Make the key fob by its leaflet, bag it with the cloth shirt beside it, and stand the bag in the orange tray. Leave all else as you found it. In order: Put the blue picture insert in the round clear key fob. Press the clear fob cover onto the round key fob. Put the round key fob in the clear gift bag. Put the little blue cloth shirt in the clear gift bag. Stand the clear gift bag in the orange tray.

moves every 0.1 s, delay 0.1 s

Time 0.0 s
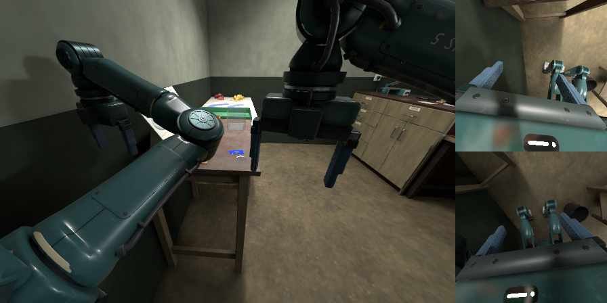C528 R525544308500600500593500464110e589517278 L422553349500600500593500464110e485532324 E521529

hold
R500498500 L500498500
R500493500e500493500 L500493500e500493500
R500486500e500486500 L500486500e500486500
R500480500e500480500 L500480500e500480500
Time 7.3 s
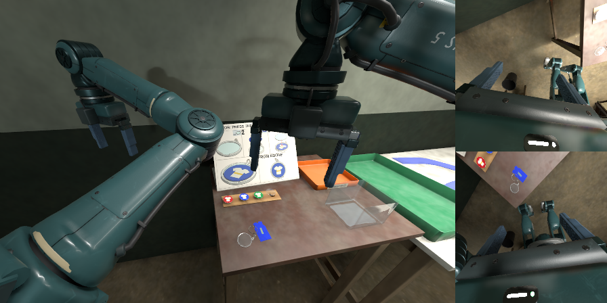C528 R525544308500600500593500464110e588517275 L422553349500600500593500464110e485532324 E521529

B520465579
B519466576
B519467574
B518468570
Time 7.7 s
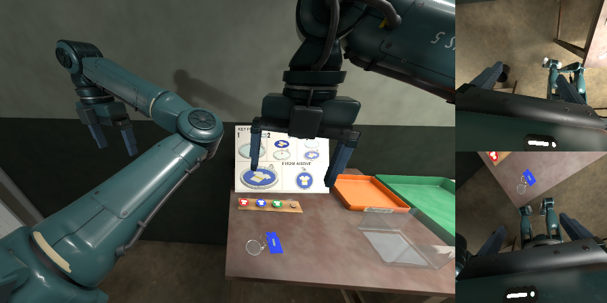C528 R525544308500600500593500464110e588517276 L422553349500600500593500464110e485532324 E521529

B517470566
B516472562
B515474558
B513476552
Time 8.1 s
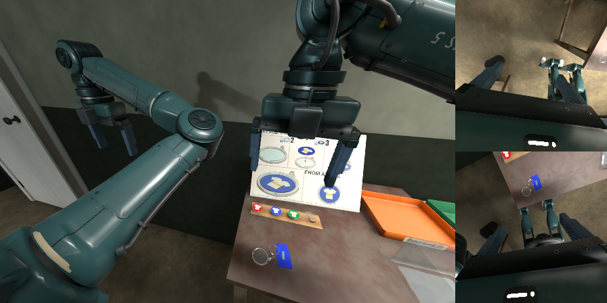C528 R525544308500600500593500464110e588517276 L422553349500600500593500464110e485532324 E521529

B512477549
B511480544
B509483538
B508485533
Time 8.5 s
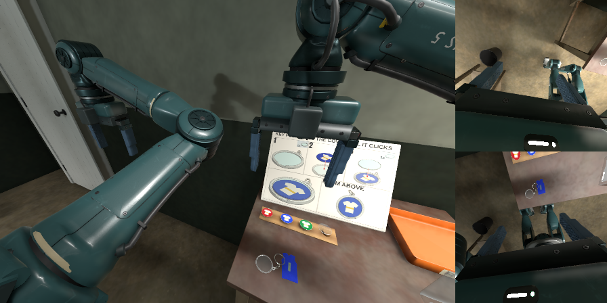C528 R525544308500600500593500464110e588517277 L422553349500600500593500464110e485532324 E521529

B506487528
B505489522
B504492516
B503495511
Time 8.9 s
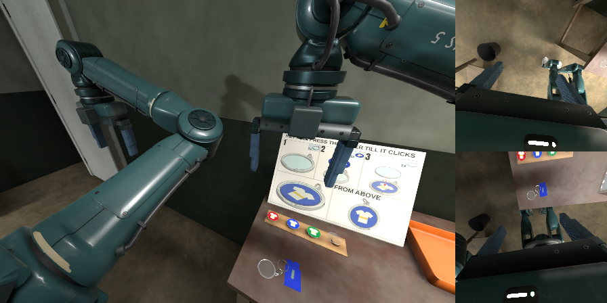C528 R525544308500600500593500464110e588517278 L422553349500600500593500464110e485532324 E521529

B501498506
hold
hold
hold
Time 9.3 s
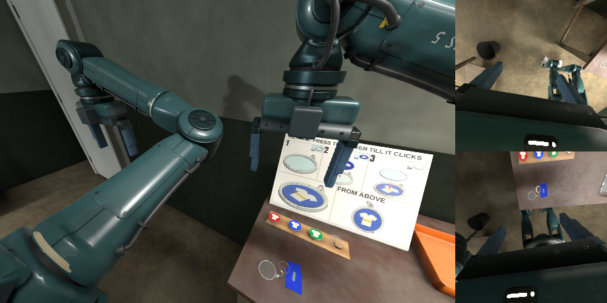C528 R525544308500600500593500464110e589517278 L422553349500600500593500464110e485532324 E521529

hold
E496501
E477508
E445519
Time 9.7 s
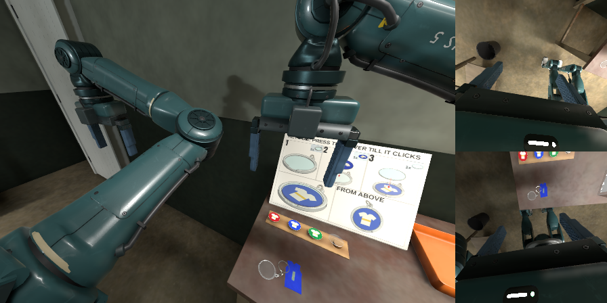C528 R525544308500600500594500465110e588517279 L421553348500600500594500465110e484532324 E521529

E411531
E387540
E379543
E391539
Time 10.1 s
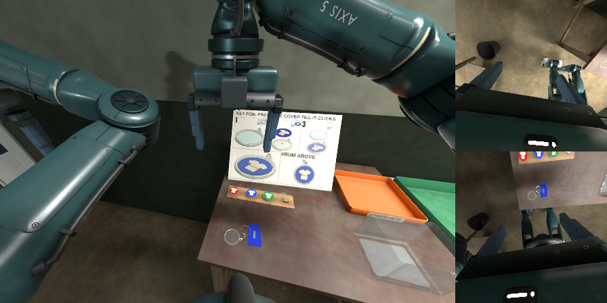C536 R496542313500600500600500501110e566514308 L385551314500600500600500500110e452529313 E500536

E419528
hold
hold
hold
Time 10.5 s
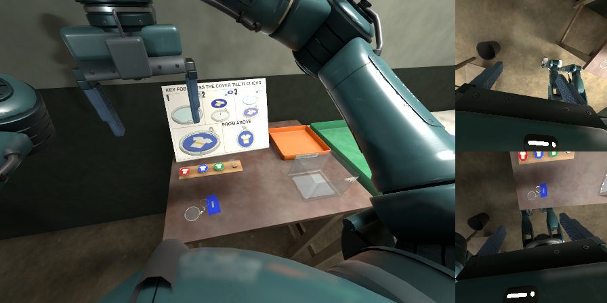C542 R471540308500600500595500532110e538513326 L365549274500600500595500532110e429527294 E481542

hold
hold
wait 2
R500508505500498500460e505500501
R501518512500496500460e511499502
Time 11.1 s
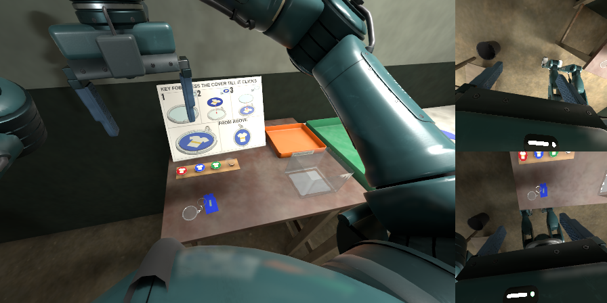C543 R469540308500600500594500535110e536512327 L364548270500600500594500534110e428527293 E480543

R502530521500494500460e516501503
R502539527500493500460e515511507
R503545531500492500464e512522510
R503546531500491500500
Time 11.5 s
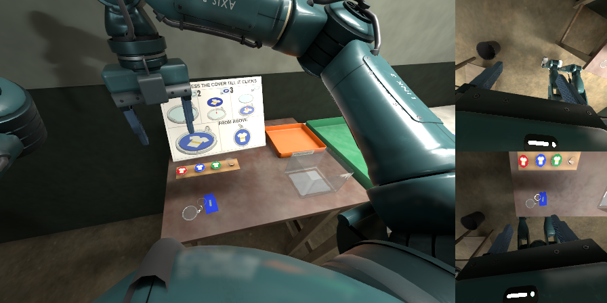C543 R469554317500600500590500543074e541514329 L364548270500600500594500534110e428527293 E480543

R503546531500491500500
R502545531501491500500
R502546531501491500500
R502546531500491500500
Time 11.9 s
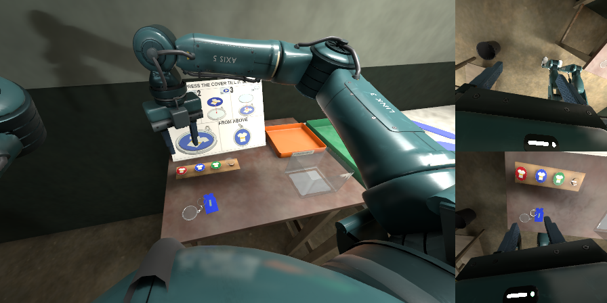C543 R470573330501600500583500555052e544526333 L364548270500600500594500534110e428527293 E480543

R503546531500491501500
R503546531501491501500
R502545530501491500500
R502542529500491500500
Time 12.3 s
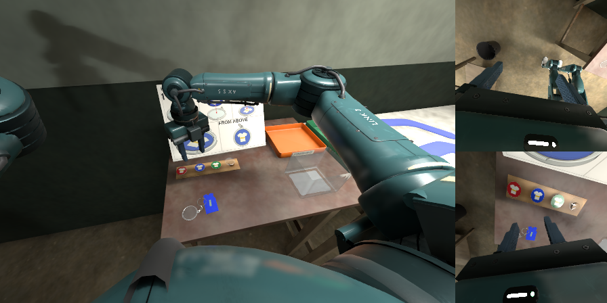C543 R471593343500600500575500566052e546537335 L364548270500600500594500534110e428527293 E480543

R502534522500493500500
R501523515501496500500
R500511507501498500500
hold
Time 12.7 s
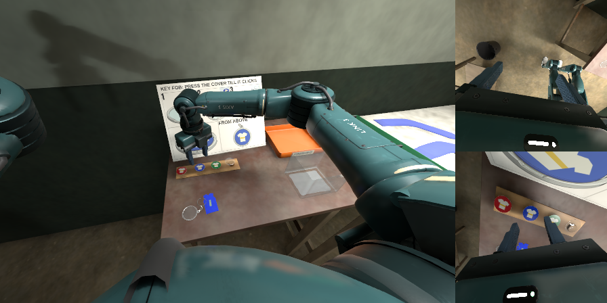C543 R472606352500600500569500572052e545545335 L364548270500600500594500534110e428527293 E480543

hold
R500499500
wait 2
R499508500
R499516499
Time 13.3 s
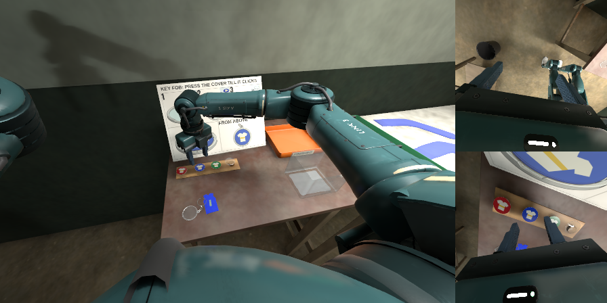C543 R472606352500600500569500572052e545545335 L364548270500600500594500534110e428527293 E480543

R499521499
R499521499
R499518499
R500514500
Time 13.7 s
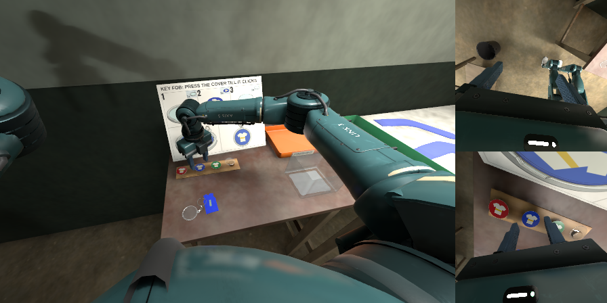C543 R471613352500600500569500572052e544549335 L364548270500600500594500534110e428527293 E480543

R500507501
R500503500
hold
R500500500500500500485
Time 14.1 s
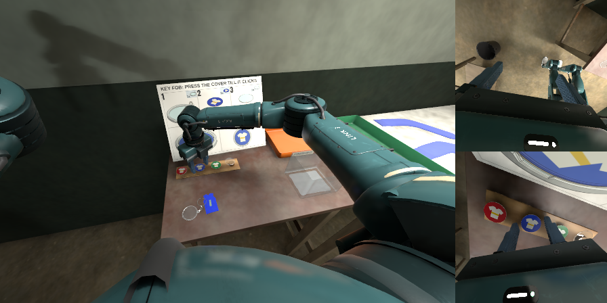C543 R471617352500600500569500572052e544551335 L364548270500600500594500534110e428527293 E480543

hold
hold
hold
hold
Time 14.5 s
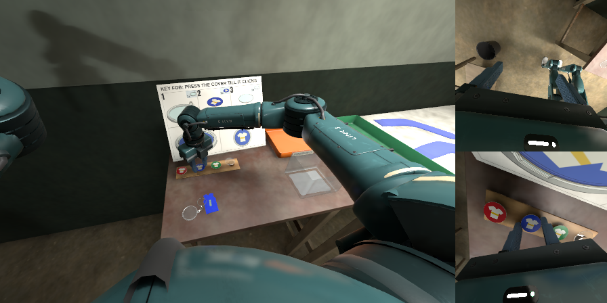C543 R471617352500600500569500572039e544551335 L364548270500600500594500534110e428527293 E480543

hold
R500491498
R500483495500501500500e502488501
R500483489500510500500
R501489483500520500500
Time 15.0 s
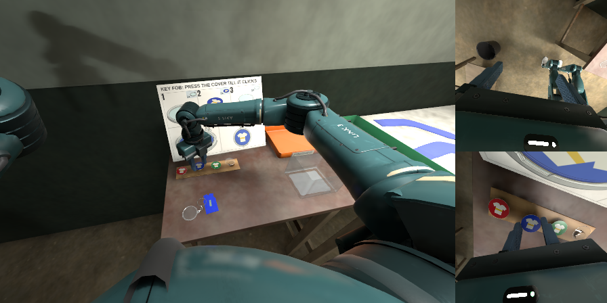C543 R471614351500600500569500572039e544549335 L364548270500600500594500534110e428527293 E480543

R500494478500527500500
R500497475500529500500
R500500473500530500500
R500501473500530501500
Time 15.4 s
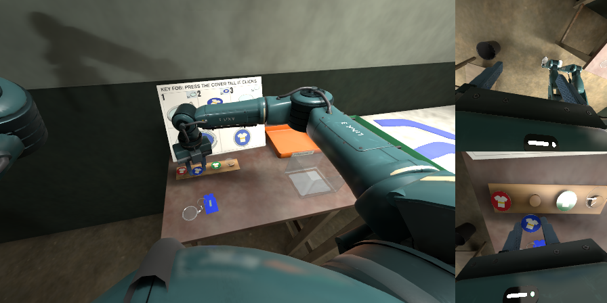C543 R471611340500600500592500539039e546547335 L364549270500600500594500534110e428527293 E480543

R500502472499531501500
R500501472499531500500
R500501473499530500500
R500501472500530500500
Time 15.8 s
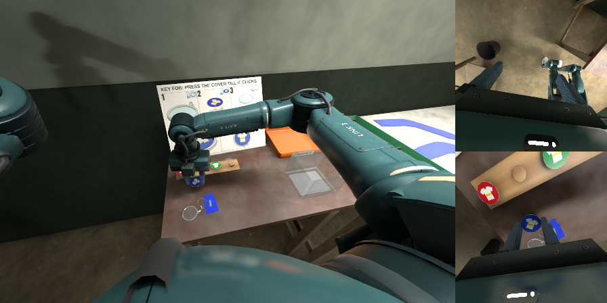C543 R471611329500600500600500495039e546548335 L364549270500600500594500534110e428527293 E480543

R500501472500531500500
R500501472500531500500e496499500
R500501473499529500500
R500500475499528500500
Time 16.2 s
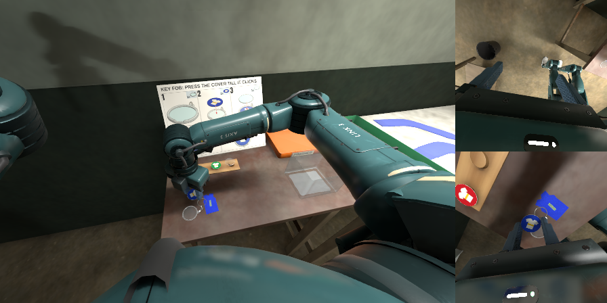C543 R472612317500600501588500453039e545548335 L364549270500600500594500534110e428527293 E480543

R500500480500522500500
R500501486500515500500
R501501493499508500500
hold
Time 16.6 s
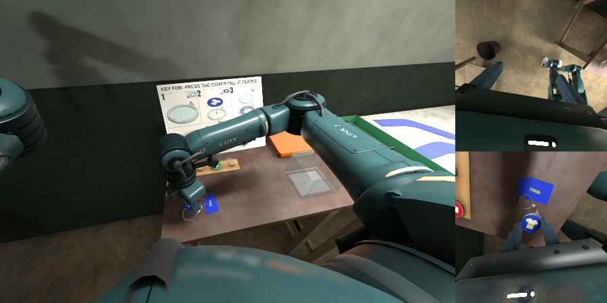C543 R472612310500600500571500430039e542549335 L364549270500600500594500534110e428527293 E480543

R500500500500500500500
hold
R499501500
R497506498
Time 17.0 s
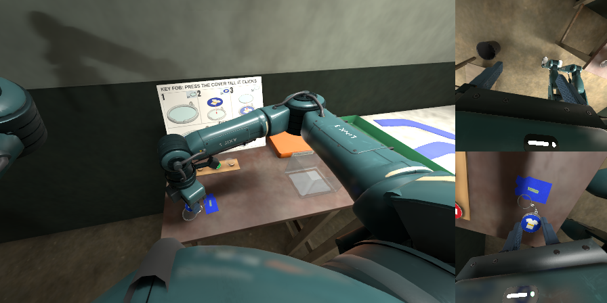C543 R472612309500600500571500429039e542549335 L364549270500600500594500534110e428527293 E480543

R494512495
R494514495
R496513496
R498512498
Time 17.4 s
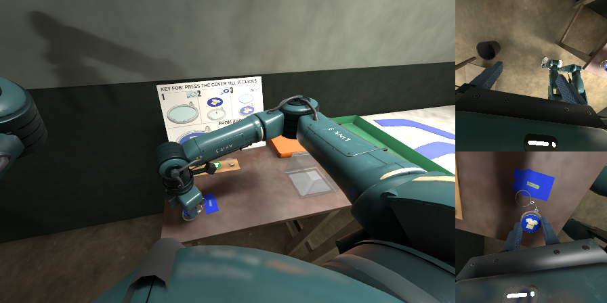C543 R470616308500600500571500429039e540551334 L364549270500600500594500534110e428527293 E480543

R499510499
R500506500
hold
hold
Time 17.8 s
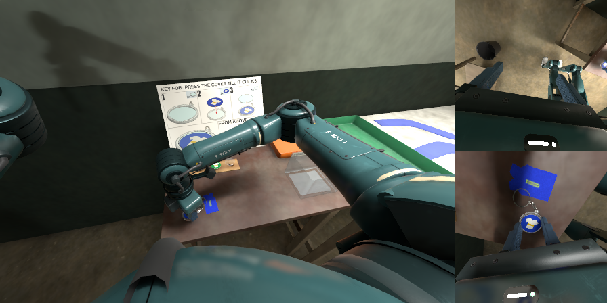C543 R469620307500600500571500429039e539553334 L364549270500600500594500534110e428527293 E480543

R500500500
R500500500500500500506
hold
hold
hold
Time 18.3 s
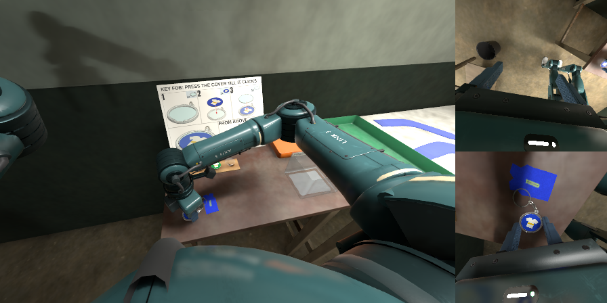C543 R469619307500600500571500429045e539553334 L364549270500600500594500534110e428527293 E480543

R500498500
R500490501
R502481503500500500507
R509475515
R517475529
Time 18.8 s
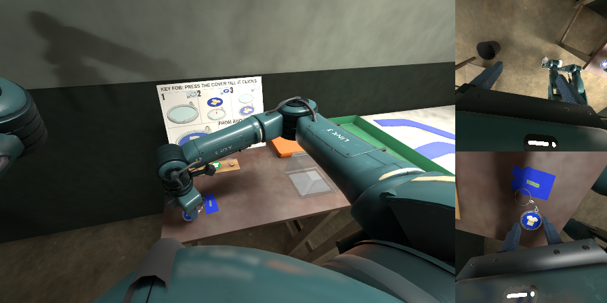C543 R470616308500600500571500429049e540551334 L364549270500600500594500534110e428527293 E480543

R524483540500501500500
R528493546
R529497548500501500500
R528497548
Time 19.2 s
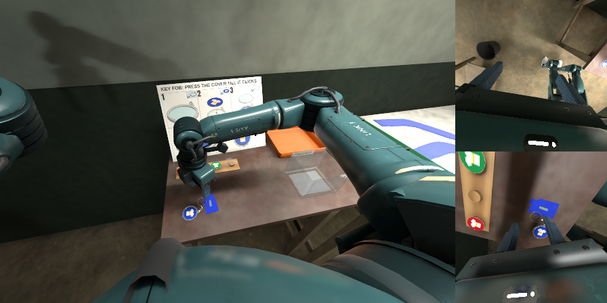C543 R479608323500600500570500429052e553547335 L364549270500600500594500534110e428527293 E480543

R528497547
R528497548501501500500
R528497547
R527498544
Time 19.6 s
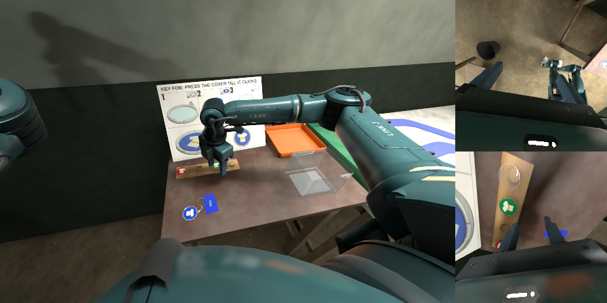C543 R491607344499600500569500428052e565546334 L364549270500600500594500534110e428527293 E480543

R521498535500501499500
R515499524
R506499511
R502500504
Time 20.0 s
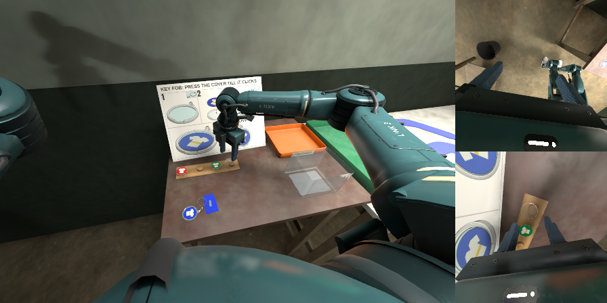C543 R500606358500600500569500427052e570546333 L364549270500600500594500534110e428527293 E480543

hold
hold
hold
hold
R500508500
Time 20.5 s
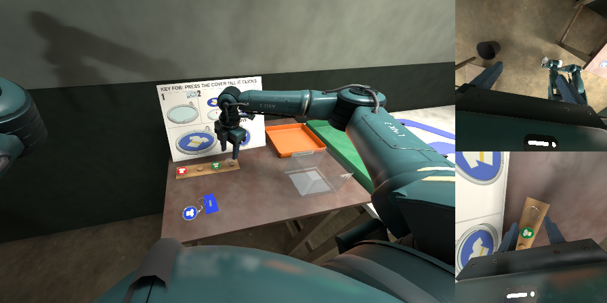C543 R500606360500600500569500427052e570546333 L364549270500600500594500534110e428527293 E480543

R501516501
R501521501
R501521501
R500518500
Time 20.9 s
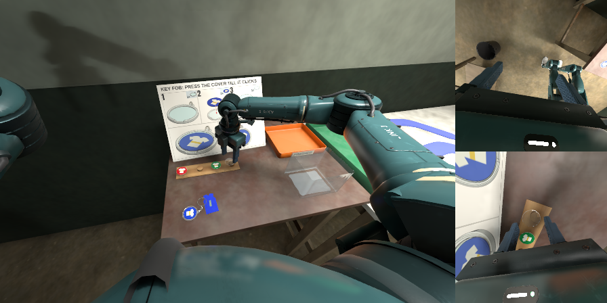C543 R500613360500600500569500427052e570548333 L364549270500600500594500534110e428527293 E480543

R500513500
R500507500
hold
R500500500
